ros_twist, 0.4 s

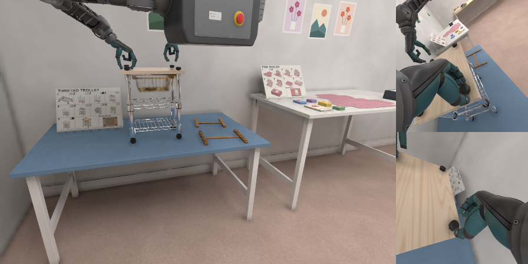R 597 -138 475, 0 -1 -100, 79 61 0, 41, tips 15 19 124, 24 75 125, 6 75 125, -10 40 66. L 498 180 443, 0 -1 -100, 17 99 -1, 38, tips 15 -21 125, 24 -73 126, 7 -73 126, -10 -40 66. Base. Camera -744 534 529, 78 -52 -34, -54 -84 2

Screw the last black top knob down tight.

right_twist: {linear: {x: 0.000, y: 0.000, z: 0.001}, angular: {x: 0.00, y: 0.00, z: 0.00}}
right_gripper: {position: 0.041}
right_thumb: {thumb_x: 0.000, thumb_y: 0.000, thumb_z: 0.000}
right_index: {index_x: 0.000, index_y: 0.000, index_z: 0.000}
right_middle: {middle_x: 0.000, middle_y: 0.000, middle_z: 0.000}
right_ring: {ring_x: 0.000, ring_y: 0.000, ring_z: 0.000}
left_twist: {linear: {x: 0.001, y: 0.001, z: 0.000}, angular: {x: 0.01, y: 0.03, z: 1.42}}
left_gripper: {position: 0.037}
left_thumb: {thumb_x: 0.000, thumb_y: 0.000, thumb_z: 0.000}
left_index: {index_x: 0.000, index_y: 0.000, index_z: 0.000}
left_middle: {middle_x: 0.000, middle_y: 0.000, middle_z: 0.000}
left_ring: {ring_x: 0.000, ring_y: 0.000, ring_z: 0.000}
cmd_vel: {linear: {x: 0.000, y: 0.000}, angular: {z: 0.000}}
